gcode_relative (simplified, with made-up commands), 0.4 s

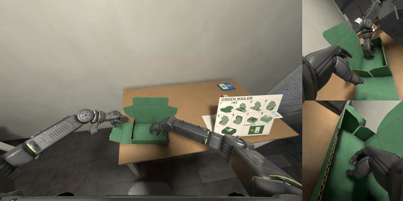R 452 -25 15, -3 -5 -100, 42 91 -5, 21, tips 12 22 104, 18 55 105, 3 56 105, -10 57 102, -24 58 92. L 452 179 164, 5 -37 -93, -46 82 -34, 48, tips 12 2 104, 12 -81 105, 5 -37 62, -8 -34 55, -18 -33 50. Base. Head 0 47. Camera 129 1 710, 68 0 -73, 0 -100 0

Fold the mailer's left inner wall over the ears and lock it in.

T1 G91 G1 X0.0 Y0.0 Z0.0 A0.0 B0.0 C0.0 S31.4
T1 M100 (index) -0.2 4.3 0.1
T1 M100 (middle) -0.5 0.9 -0.1
T2 G91 G1 X0.0 Y0.0 Z0.0 A0.0 B0.0 C0.0 S77.2
T2 M100 (thumb) -0.6 19.4 -6.0
T2 M100 (index) 3.0 -19.4 -7.7
T2 M100 (middle) -1.5 -26.0 28.5
T2 M100 (ring) -2.0 -12.5 26.0
T2 M100 (little) -0.1 -3.0 16.9
